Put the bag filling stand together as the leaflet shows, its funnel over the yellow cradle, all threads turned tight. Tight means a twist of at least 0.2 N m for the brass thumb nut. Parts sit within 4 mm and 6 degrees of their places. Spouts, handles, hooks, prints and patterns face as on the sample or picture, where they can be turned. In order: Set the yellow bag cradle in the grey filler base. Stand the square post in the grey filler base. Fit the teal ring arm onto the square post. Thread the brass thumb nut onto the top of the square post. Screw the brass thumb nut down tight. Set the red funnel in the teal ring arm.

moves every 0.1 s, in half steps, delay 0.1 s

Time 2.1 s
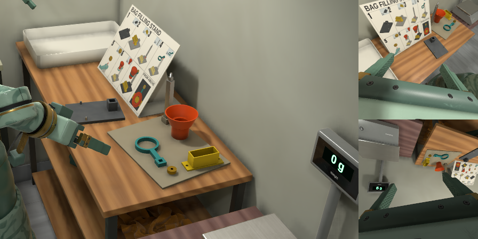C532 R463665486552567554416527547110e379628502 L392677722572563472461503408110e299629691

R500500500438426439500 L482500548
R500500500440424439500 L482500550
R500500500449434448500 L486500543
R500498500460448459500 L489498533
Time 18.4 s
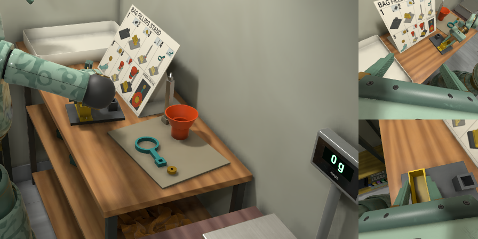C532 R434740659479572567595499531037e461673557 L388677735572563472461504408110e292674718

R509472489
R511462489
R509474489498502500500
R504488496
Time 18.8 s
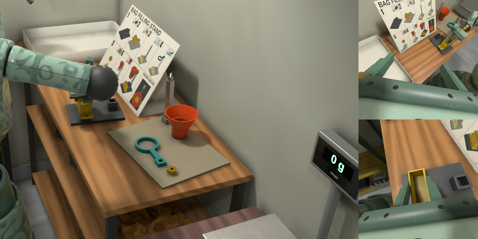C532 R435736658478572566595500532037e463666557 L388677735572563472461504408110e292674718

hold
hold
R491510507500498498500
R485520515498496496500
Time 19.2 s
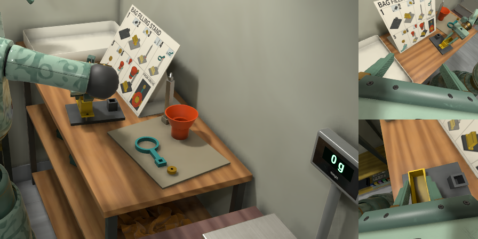C532 R436735657478572566595500531037e463665556 L388677735572563472461504408110e292674718

R487526515498498496500
R493524507
R494530505
R496524504e497506514
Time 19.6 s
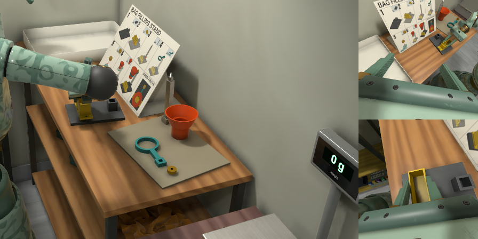C532 R434740659479574564595498532037e462668560 L388677735572563472461504408110e292674718

R496522504e497504514
Re497506514
R494522505
hold
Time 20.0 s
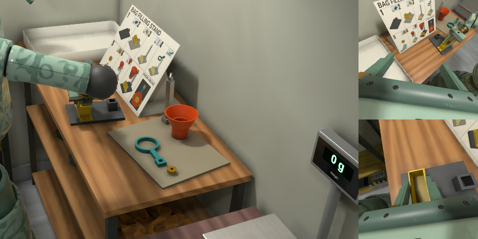C532 R434741659478572566595499532037e462667560 L388677735572563472461504408110e292674718

hold
R500504500e501492508
R506488495498500500500e507470505
R509472491e508456499
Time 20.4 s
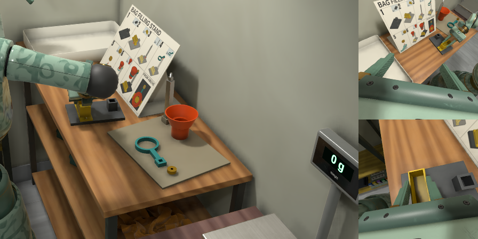C532 R434740659478573565595499532037e463665561 L388677735572563472461504408110e292674718

R509462489500502502500e507460491
R509474489
hold
R502496500
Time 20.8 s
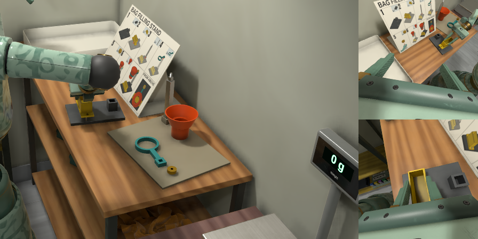C532 R436735657478572566595500531037e464660560 L388677735572563472461504408110e292674718

R500498500
R498500500
R491510507500498498500
R485518513500498496500
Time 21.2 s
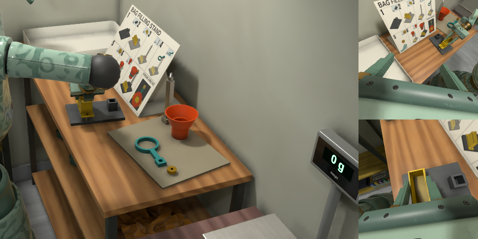C532 R436735657478572565595500531037e464660560 L388677735572563472461504408110e292674718

R487524513
R493524507500500498500
R498500502500500500500
R498500500
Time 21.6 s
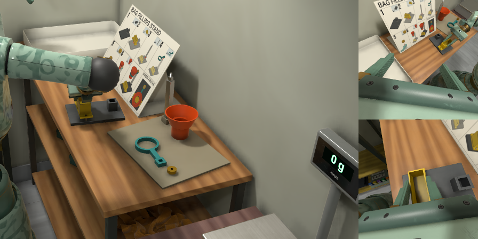C532 R434738659479573565595499532037e463663561 L388677735572563472461504408110e292674718

hold
hold
hold
R502506498
R502510498
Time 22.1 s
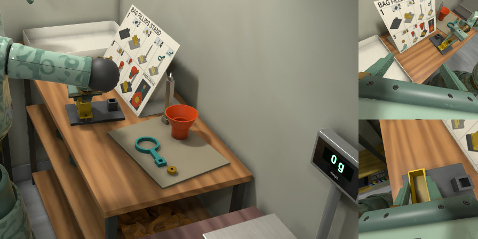C532 R434738659479573565595499532037e463663561 L388677735572563472461504408110e292674718

R502514500
R500512500
R500508498
R500502498
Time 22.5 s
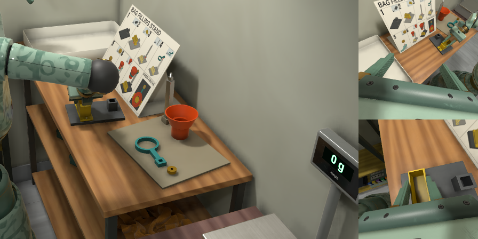C532 R434740659479573565595499532037e463664562 L388677735572563472461504408110e292674718

hold
R500500498498500500500
hold
hold
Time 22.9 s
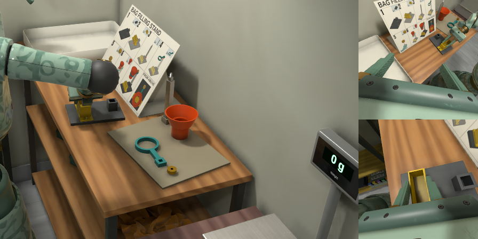C532 R434740659479573565595499532037e463665562 L388677735572563472461504408110e292674718

R500502500498498500523
hold
R500500500
hold
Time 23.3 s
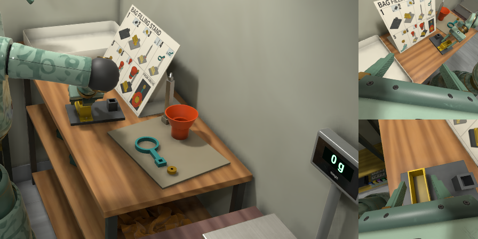C532 R434741659478573564595500532060e463663563 L388677735572563472461504408110e292674718

R500494498
R501476494
R505456488500502500500
R522442480500512500500
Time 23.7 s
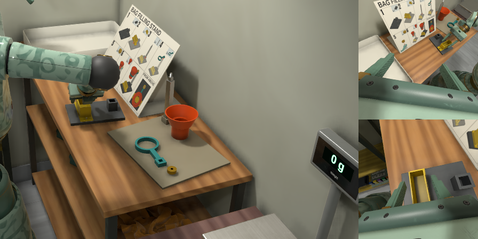C532 R435736658479573564595500532060e464660561 L388677735572563472461504408110e292674718

R540438474500520500500
R558452473500530500500
R568470478500536500500
R574480479500540500500
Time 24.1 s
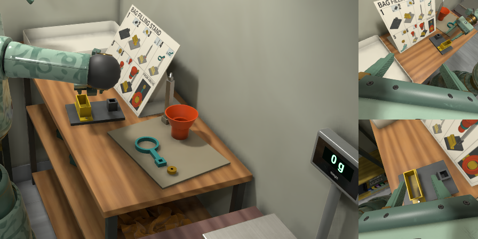C532 R444727653489573567599499516060e464656553 L388677735572563472461504408110e292674718

R574482479500540500500
R572480477500540500500
R574480477500540500500
R574480475500540500500
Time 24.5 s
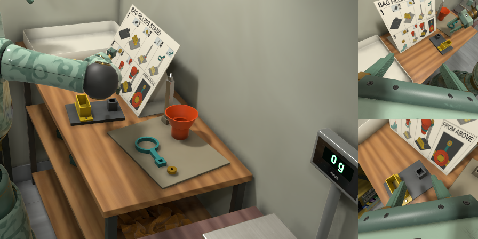C532 R462723648511574567599500484060e464658543 L388677735572563472461504408110e292674718

R574482475500540500500
R572482475498540500500
R574480475498540500500
R574478475500540500500
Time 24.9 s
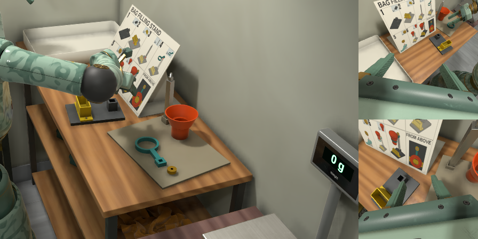C532 R475719644527574561592500460060e463658540 L388677735572563472461504408110e292674718

R572480475500540500500
R568482476500538500500
R562482478498536500500
R550486481498528498500
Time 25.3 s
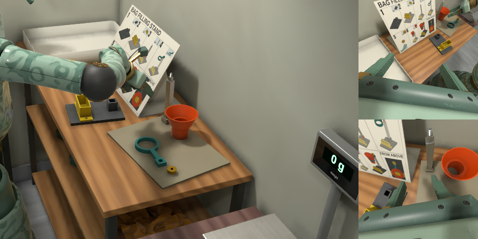C532 R490715638543574552577500436060e463656539 L388677735572563472461504408110e292674718

R535490487500520498500
R517494492
R506496497500504500500
hold
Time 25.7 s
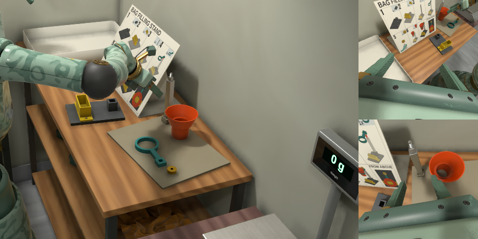C532 R496714636549574546568500427060e463655541 L388677735572563472461504408110e292674718

hold
R515508513498498500500
R535516529496496500500
R550526546496496502500
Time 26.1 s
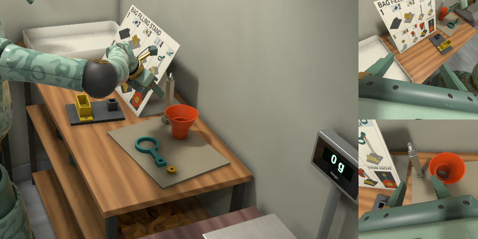C532 R498715638549575545569499427060e464655542 L388677735572563472461504408110e292674718

R557530551
R550528546500498500500
R537522535
R522512520
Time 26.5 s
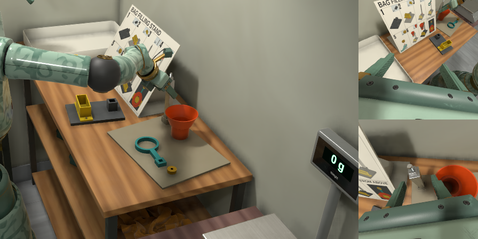C532 R509721647547576545570499429060e464658554 L388677735572563472461504408110e292674718

R511504509
R502500504
hold
hold
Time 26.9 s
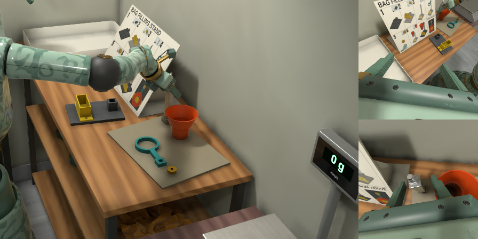C532 R511722650547576545570499429060e464660558 L388677735572563472461504408110e292674718

R500500498500500500460
R500500498500500500460
R500500500500500500460
R500500500500500500480
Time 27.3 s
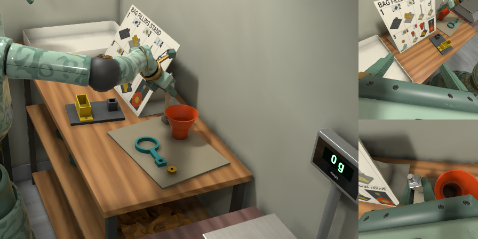C532 R511722650547576545570499429020e464660558 L388677735572563472461504408110e292674718

hold
hold
R500478500
R498454500
R496430500
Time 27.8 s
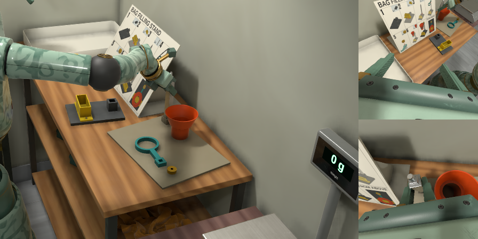C532 R511720650547576545570499429020e464659558 L388677735572563472461504408110e292674718

R486422501
R455440508500502498500
R421468515500504498500
R400490521500504498500
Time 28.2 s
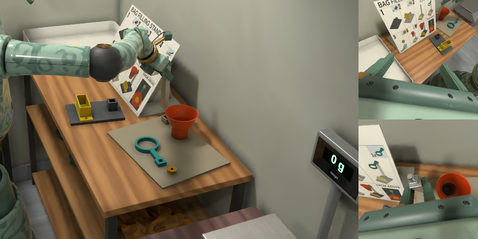C532 R505707651548576544569498428020e465651556 L388677735572563472461504408110e292674718

R394498524500506498500
R392502530498510498500
R397502534498514496500
R399502539497520492500
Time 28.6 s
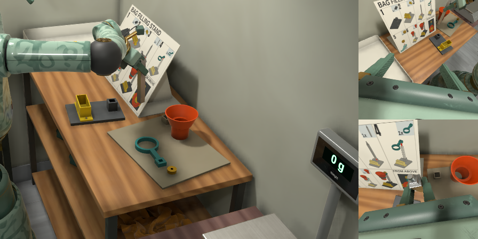C532 R484706656552575541565497424020e464650561 L388677735572563472461504408110e292674718

R404502543499524490500
R404500547499526488500
R408500549497528488500
R414500546497530488500
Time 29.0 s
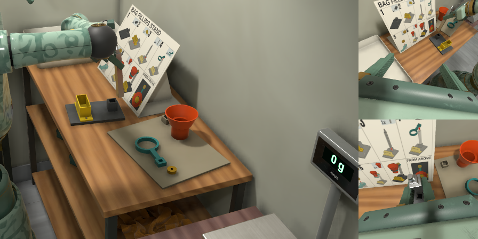C532 R464707665563571530551491414020e460648581 L388677735572563472461504408110e292674718

R422498543499528490500
R439498534499522490500
R456498524499516492500
R477498512
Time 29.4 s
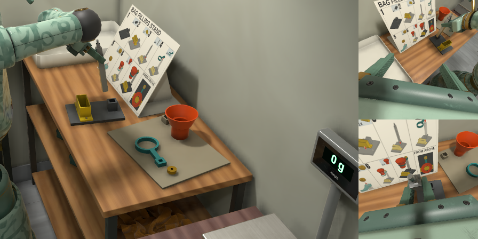C532 R450707673573566517534486407020e446647603 L388677735572563472461504408110e292674718

hold
hold
hold
R498498500500502500500
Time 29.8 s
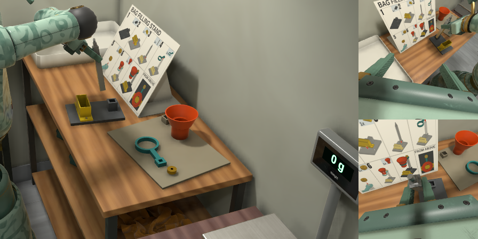C532 R448707674574566515532486406020e443646607 L388677735572563472461504408110e292674718

R505500493
R522500480
R539500466
R550502457
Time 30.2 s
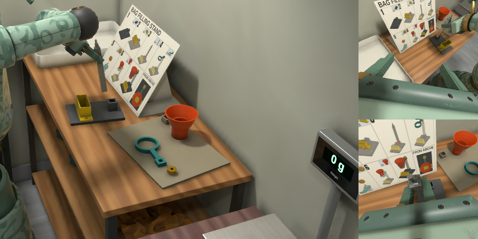C532 R452707671574566515531486406020e446646603 L388677735572563472461504408110e292674718

R545508462498502500500
R530518473
R513522487
R503520494
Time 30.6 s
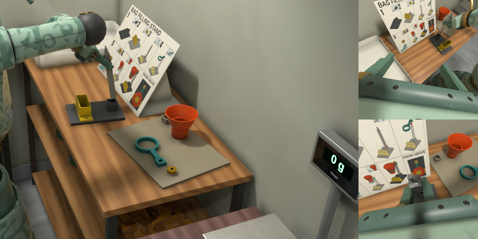C532 R459710665574566514530486406020e450647598 L388677735572563472461504408110e292674718

R500512498
R500510498
R496508500
R492510503
